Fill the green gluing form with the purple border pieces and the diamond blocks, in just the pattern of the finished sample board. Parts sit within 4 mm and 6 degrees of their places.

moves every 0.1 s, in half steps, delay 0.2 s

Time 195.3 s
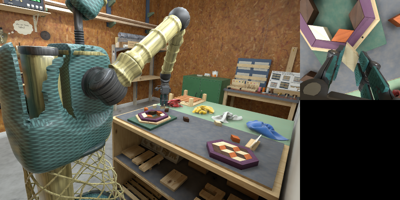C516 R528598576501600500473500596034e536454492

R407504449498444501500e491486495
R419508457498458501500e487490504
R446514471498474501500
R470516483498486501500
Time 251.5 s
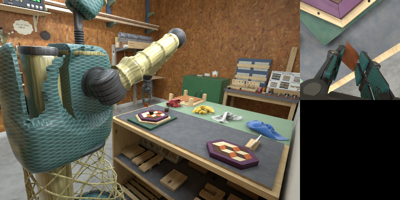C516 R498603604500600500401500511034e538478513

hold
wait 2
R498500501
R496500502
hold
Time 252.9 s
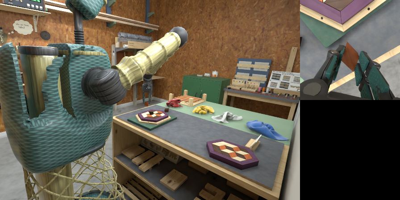C516 R500599596501600500400500503034e543473504

R532502387498462501500e555488411
R529508399498470501500e545494423
R522514430498482501500e528500449
R512516461497490499500e516502474
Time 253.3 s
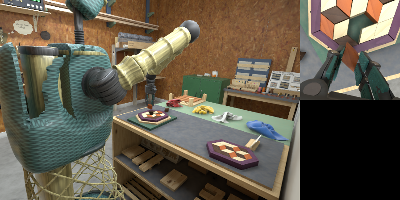C516 R506599572500600501403500476034e555470485

R504510485
R500504496
R500500500500500500500
R500500500
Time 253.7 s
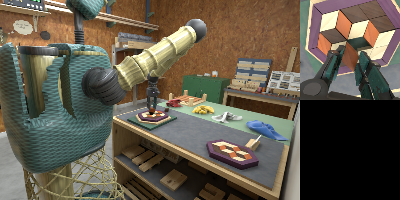C516 R509601564500600500405500470034e557470482

hold
R500504500
R499508503500498500500
R497516504
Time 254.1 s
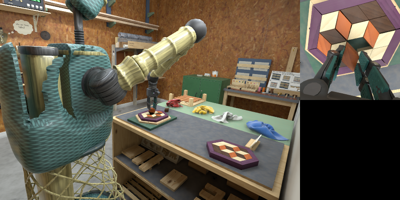C516 R509601564500600500405500470034e557470482

R498520501
hold
R500502500
hold
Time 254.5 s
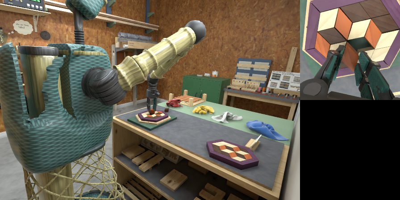C516 R509605565500600500405500469034e557472484

R498500501
R498502501
R499510498
R500518500
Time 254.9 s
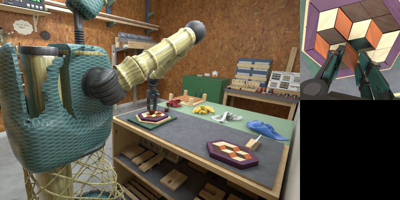C516 R508605565500600500405500469034e556472484

R500518504
R499512507
hold
R497502504
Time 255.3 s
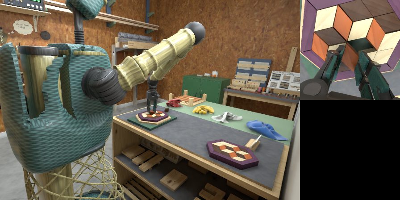C516 R509608565500600500405500469034e556473487

hold
hold
R498502501
R498502501501500502516
hold
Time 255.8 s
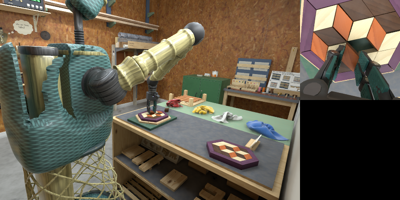C516 R508609565500600500405500469034e556473487

hold
hold
R500498500
R500490500e503498492
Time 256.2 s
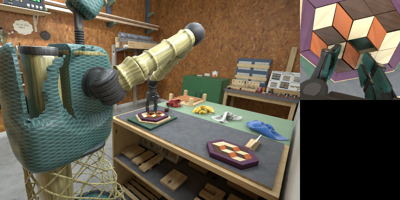C516 R508609565500600500405499469050e556474487

R500482500e502494490
R499484498e501494493
Re499496498
hold
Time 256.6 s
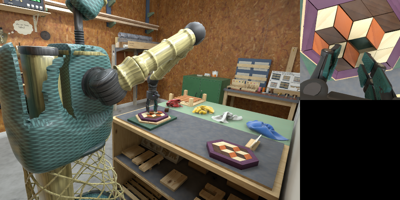C516 R508606565500600500405500469050e557473485

hold
R494504512512500503460
R490510520520500506460
R493514517515500504460e511512495
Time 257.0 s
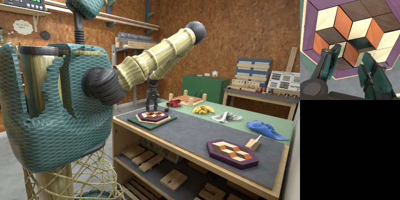C516 R508607566499600503405500469048e557473485

R497514508505500502478
R498510501
R500504500
R499504503
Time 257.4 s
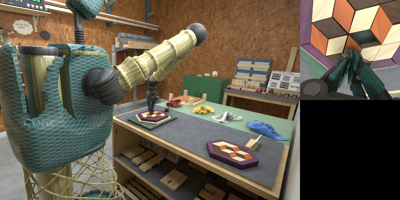C516 R507609568497599510405500469003e558475484

R499504507500502500500
R497504508
R498502505
R497492504
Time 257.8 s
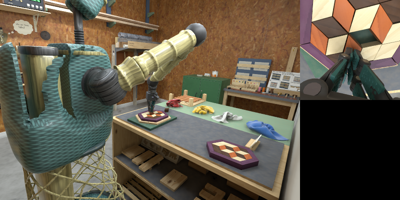C516 R507609569497600509405500470003e558475485

R499482503
R500484500
hold
hold
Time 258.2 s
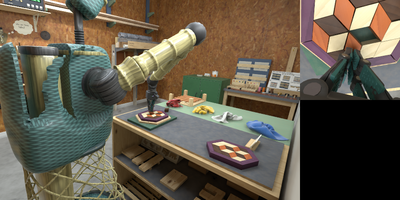C516 R506606569497599510405500470004e557473484

hold
R471502485
R447506472e481486516
R458512478e485494516
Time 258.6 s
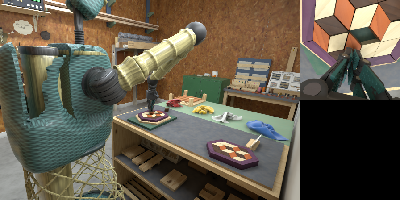C516 R505607568497599510405500470004e557472485

R485514492e496502511
R500510500e501504506
Re501502502
R499504503502502499500
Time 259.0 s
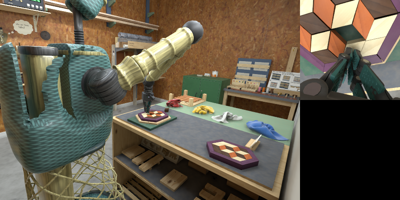C516 R499609565497599510405500470004e555472487

R498504505502504499500
R496504506500504500500
R497502504
R499492503
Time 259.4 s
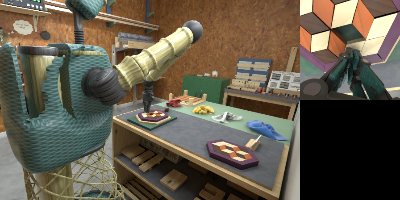C516 R499609566497600510404500472003e554471488

R500482500
R500484500
hold
R500500500
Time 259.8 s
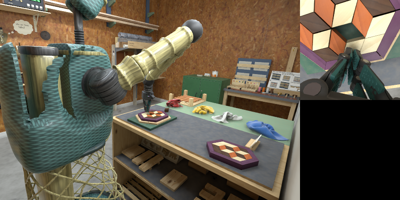C516 R499606566497599510404500472004e554470487

hold
R500498500500500500540
R505494506500502500540
R516490515500504500540e508508494
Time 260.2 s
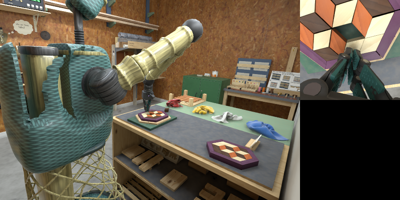C516 R499606566497599510404500472018e554470487

R535490532498508501524e514516493
R554492547496514502500e515522499
R572496565496520502500e511526510
R580498574496526500500e508530521
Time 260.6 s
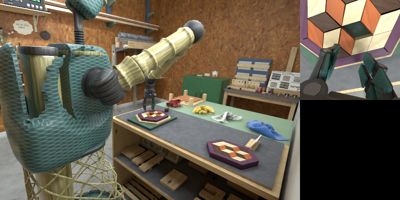C516 R506604572497600509402499478054e556473486

R584500577493530499500e503534530
R587500578493534499500e499534534
R587500578495532498500e496534538
R585500579495530498500e491536542
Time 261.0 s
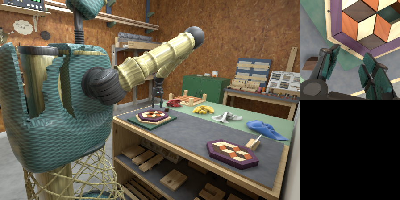C516 R527604591498600503400498503054e557480491

R573506569496524497500e491536542
R561512557496518497500e493536537
R541514538499510498500
R521516521501506497500
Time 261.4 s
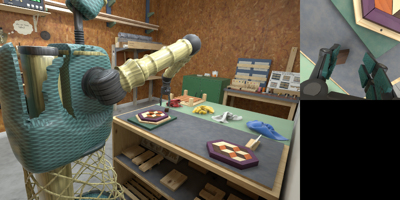C516 R542606604499600500402499519054e556488500

R506510508
R499504503
hold
R500500500500500500500
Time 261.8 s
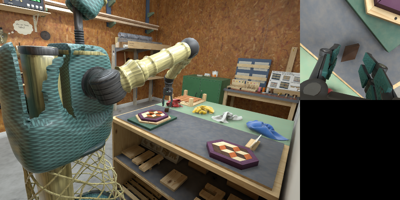C516 R544608606500600500402500521054e556491502

hold
R501510497
R502522499500500500492
R500532500
R500532500
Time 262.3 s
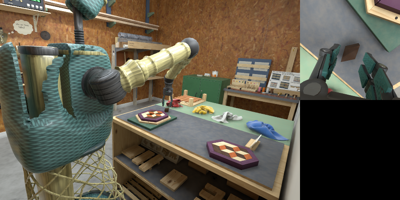C516 R544609606500600500402500521054e556492503

R500522500
R500512500
R500506500500502500500
hold
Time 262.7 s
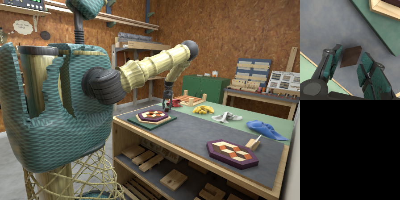C516 R544615606500600500402500521046e556494504

hold
R500498500500500500482
hold
hold
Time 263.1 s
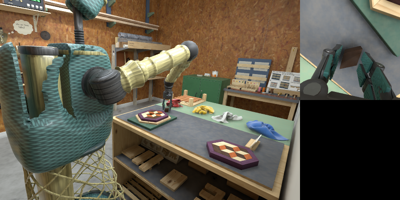C516 R544616606500600500402500522046e556495504

hold
R499498498
R499480498500500500493e503494492
R500460500500500500504e502482486
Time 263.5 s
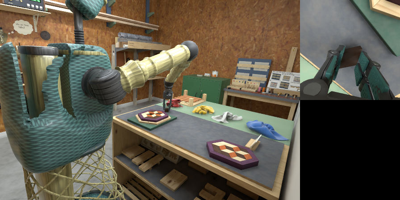C516 R544615606500600500402500522034e556494504

R498444501e499474485
R498444501
R498466501
hold
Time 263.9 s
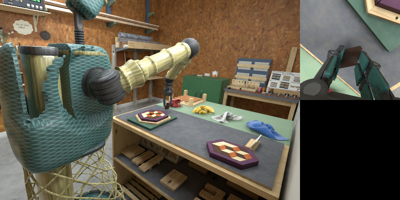C516 R544605606500600500402500522034e556489501

R500500500
hold
hold
hold
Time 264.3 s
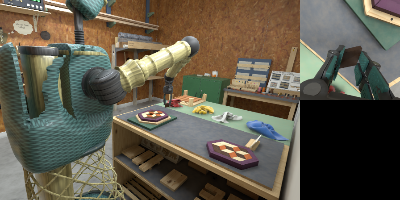C516 R545604606500600500402500522034e555489501

hold
R496490495
R489478486500504500500
R473474462500510500500
R455480439500516500500e500452462
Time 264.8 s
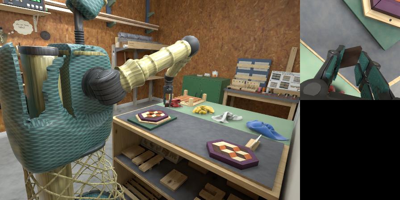C516 R543602605500600500403500523034e555486500

R441486420500522500500e497444457
R430494410500528500500e489438459
R426498402497532499500e482436462
R428500401497534499500e477436467
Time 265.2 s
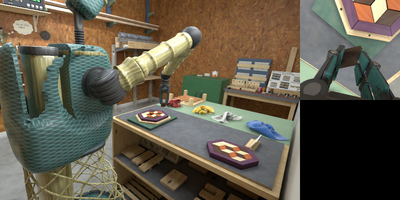C516 R531599589500600501408500538034e554474491

R430500401498534501500e472436469
R429500403498530501500e467440474
R435504411498526501500e467450483
R445508427498520501500e471460490
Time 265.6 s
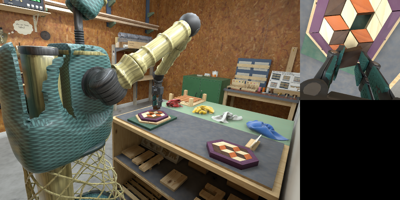C516 R516599567500600501420500559034e547460485

R463514451498512501500
R480516472498506501500
R492510488
hold
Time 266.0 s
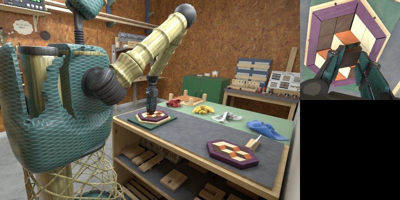C516 R507601556500600500426500567034e542454484

hold
hold
R500502504
R500506504
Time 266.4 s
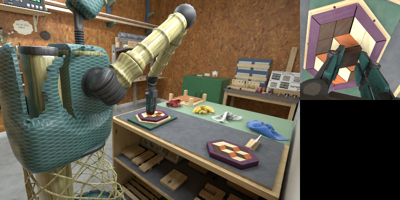C516 R507602556500600500426500568034e542454484

R500512504
R501518502
R500514500
hold
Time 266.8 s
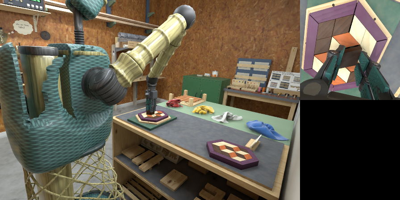C516 R507604556500600499426500568034e542455486

hold
hold
R500510500
R500518500e503510512
